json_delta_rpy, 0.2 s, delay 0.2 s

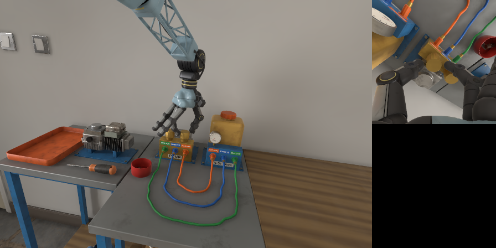R 843 -330 145, -1 0 -100, -85 53 1, 45, tips 0 -35 176, 30 124 157, 0 33 178, -30 122 159. Camera 166 -672 457, 84 42 -35, 48 -88 8

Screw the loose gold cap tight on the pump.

{"arm": {"position": {"x": 0.0, "y": 0.1, "z": 0.0}}}
